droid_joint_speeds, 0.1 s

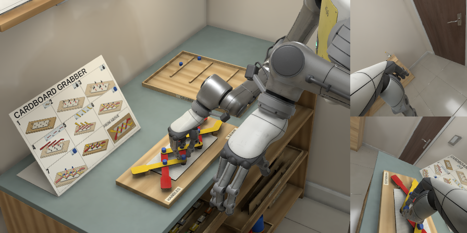R joints 11 28 -54 112 2 -64 38, 491 -77 63, 2 0 -100, 89 45 2, 4, tips 16 36 135, 17 65 136, 7 47 72, -11 45 64. L joints 120 137 -102 137 -108 91 -111, 325 507 479, 0 -1 -100, -64 -76 1, 104, tips 9 10 133, 25 -112 135, 6 -113 135, -11 -113 131. Torso joints 913. Base. Camera 345 1254 1159, 10 -81 -58, -99 -10 -4

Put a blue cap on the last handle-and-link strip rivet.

[0.00, 0.00, 0.00, 0.00, 0.00, 0.00, 0.00, 0.95, -0.002, -0.009, 0.002, 0.000, 0.010, 0.003, 0.000, 0.000, 0.000, 0.000, 0.000, 0.000, 0.00, 0.00, 0.00, 0.00, 0.00, 0.00, 0.00, 0.00, 0.000, 0.000, 0.000, 0.000, 0.000, 0.000, 0.000, 0.000, 0.000, 0.000, 0.000, 0.000, 0.000, 0.000, 0.000, 0.00]
